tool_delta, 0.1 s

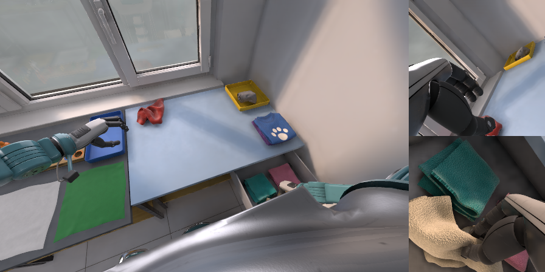R 388 755 170, 17 94 -29, -34 33 88, 6, tips 16 31 126, 22 51 126, 4 52 126. L -295 422 303, 26 86 43, -46 50 -73, 39, tips 15 -20 124, 21 -74 125, 4 -74 126. Base. Head -20 54. Camera 1379, 0 81 58, 100 0 0

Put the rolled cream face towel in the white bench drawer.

R500500500500500500494t501518495i498489496m500495497 L500510516500500500501t500500500i501500500m500500500
